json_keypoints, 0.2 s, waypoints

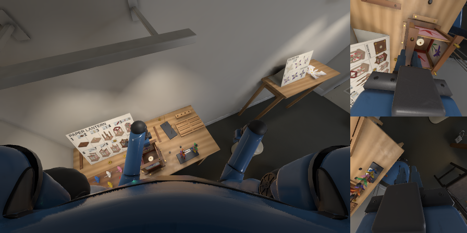R 369 -392 257, 9 -6 -99, -22 -98 3, 18. L 360 191 219, -2 4 -100, -91 -42 0, 19. Base. Camera 100 0 965, 54 0 -84, 0 -100 0
{"right": {"points": [357.9, -385.6, 376.5, 373.1, -374.1, 256.6, 365.0, -410.7, 257.9]}, "left": {"points": [362.3, 186.1, 338.7, 342.8, 182.3, 218.8, 378.1, 198.8, 218.8]}, "base": [0.0, 0.0, 0.000]}

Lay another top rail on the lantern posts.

{"right": {"points": [358.0, -385.7, 376.5, 373.2, -374.1, 256.5, 365.1, -410.7, 257.8]}, "left": {"points": [364.4, 185.1, 334.4, 351.7, 186.2, 214.6, 369.8, 194.7, 214.4]}}
